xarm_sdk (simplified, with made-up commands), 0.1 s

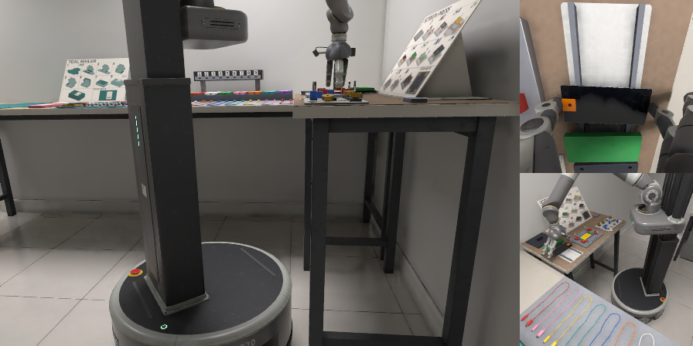R 658 71 875, 1 1 -100, 64 77 1, 147, tips 0 -87 176, 30 124 157, 0 83 177, -30 125 157. Base. Camera -380 -998 909, 51 82 -26, 85 -53 -2
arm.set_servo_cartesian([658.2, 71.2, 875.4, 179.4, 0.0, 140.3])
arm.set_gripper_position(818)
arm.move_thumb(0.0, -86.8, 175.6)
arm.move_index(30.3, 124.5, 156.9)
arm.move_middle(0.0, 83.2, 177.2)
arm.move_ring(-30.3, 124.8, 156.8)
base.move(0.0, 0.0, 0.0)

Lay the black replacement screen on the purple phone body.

arm.set_servo_cartesian([658.2, 71.2, 875.5, 179.4, 0.0, 140.3])
arm.set_gripper_position(732)
arm.move_thumb(0.0, -80.9, 178.2)
arm.move_index(30.3, 118.5, 161.9)
arm.move_middle(0.0, 71.8, 180.8)
arm.move_ring(-30.3, 119.3, 161.8)
